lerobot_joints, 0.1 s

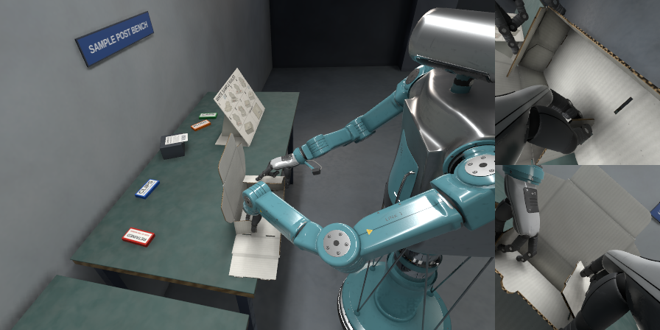R joints 36 25 -52 109 -3 -63 51, 543 -72 888, 37 11 -92, 91 17 38, 73, tips 14 -13 123, 15 107 123, 6 44 74. L joints 65 21 -67 67 62 -62 -45, 592 120 829, 22 31 -93, -22 94 26, 18, tips 26 -48 120, 22 -61 124, 2 -102 126. Torso joints 312. Base. Camera 380 718 1604, 24 -75 -61, -97 -23 -10
{"right_j1.pos": 36.3, "right_j2.pos": 24.7, "right_j3.pos": -51.6, "right_j4.pos": 108.9, "right_j5.pos": -3.0, "right_j6.pos": -63.2, "right_j7.pos": 51.4, "right_grip.pos": 76, "right_thumb_x.pos": 13.7, "right_thumb_y.pos": -12.9, "right_thumb_z.pos": 122.6, "right_index_x.pos": 15.3, "right_index_y.pos": 106.6, "right_index_z.pos": 123.4, "right_middle_x.pos": 5.9, "right_middle_y.pos": 43.6, "right_middle_z.pos": 74.3, "left_j1.pos": 65.0, "left_j2.pos": 20.9, "left_j3.pos": -66.5, "left_j4.pos": 67.1, "left_j5.pos": 61.8, "left_j6.pos": -61.6, "left_j7.pos": -44.5, "left_grip.pos": 19, "left_thumb_x.pos": 25.8, "left_thumb_y.pos": -48.3, "left_thumb_z.pos": 119.9, "left_index_x.pos": 22.4, "left_index_y.pos": -60.7, "left_index_z.pos": 123.5, "left_middle_x.pos": 1.8, "left_middle_y.pos": -101.8, "left_middle_z.pos": 125.8, "t1.pos": 311.5, "forward.pos": 0.0, "left.pos": 0.0, "turn_left.pos": 0.0}

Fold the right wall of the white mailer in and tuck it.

{"right_j1.pos": 43.6, "right_j2.pos": 19.8, "right_j3.pos": -53.0, "right_j4.pos": 101.8, "right_j5.pos": 7.4, "right_j6.pos": -73.9, "right_j7.pos": 44.4, "right_grip.pos": 71, "right_thumb_x.pos": 15.1, "right_thumb_y.pos": -8.3, "right_thumb_z.pos": 124.1, "right_index_x.pos": 16.1, "right_index_y.pos": 105.9, "right_index_z.pos": 123.8, "right_middle_x.pos": 5.7, "right_middle_y.pos": 43.6, "right_middle_z.pos": 74.3, "left_j1.pos": 65.2, "left_j2.pos": 19.3, "left_j3.pos": -67.6, "left_j4.pos": 63.7, "left_j5.pos": 61.6, "left_j6.pos": -62.7, "left_j7.pos": -45.6, "left_grip.pos": 3, "left_thumb_x.pos": 27.4, "left_thumb_y.pos": -71.2, "left_thumb_z.pos": 105.8, "left_index_x.pos": 20.1, "left_index_y.pos": -42.7, "left_index_z.pos": 115.9, "left_middle_x.pos": 4.9, "left_middle_y.pos": -105.4, "left_middle_z.pos": 126.2, "t1.pos": 310.8, "forward.pos": 0.0, "left.pos": 0.0, "turn_left.pos": 0.0}
